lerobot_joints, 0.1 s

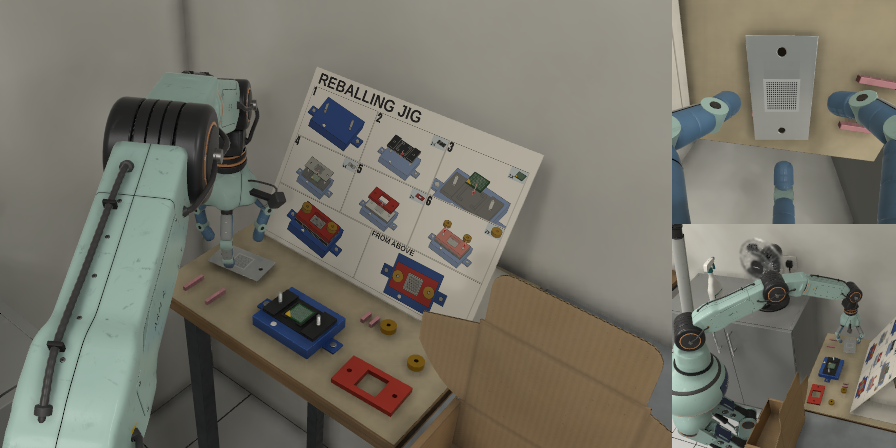R joints -15 58 49 -3 65 -123, 632 171 844, -1 -1 -100, -75 66 0, 75, tips 0 -46 147, 39 23 146, -39 22 146. Torso joints 255. Camera -254 -265 1608, 77 23 -59, 31 -95 4
{"j1.pos": -14.7, "j2.pos": 58.0, "j3.pos": 49.2, "j4.pos": -2.8, "j5.pos": 64.8, "j6.pos": -122.9, "grip.pos": 53, "thumb_x.pos": 0.0, "thumb_y.pos": -45.5, "thumb_z.pos": 146.6, "index_x.pos": 39.3, "index_y.pos": 22.9, "index_z.pos": 146.5, "middle_x.pos": -39.4, "middle_y.pos": 22.4, "middle_z.pos": 146.2, "t1.pos": 254.6}

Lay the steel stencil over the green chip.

{"j1.pos": -14.6, "j2.pos": 58.1, "j3.pos": 49.5, "j4.pos": -2.6, "j5.pos": 63.8, "j6.pos": -123.1, "grip.pos": 53, "thumb_x.pos": 0.0, "thumb_y.pos": -45.7, "thumb_z.pos": 146.7, "index_x.pos": 39.6, "index_y.pos": 23.2, "index_z.pos": 146.5, "middle_x.pos": -39.7, "middle_y.pos": 22.6, "middle_z.pos": 146.2, "t1.pos": 254.7}
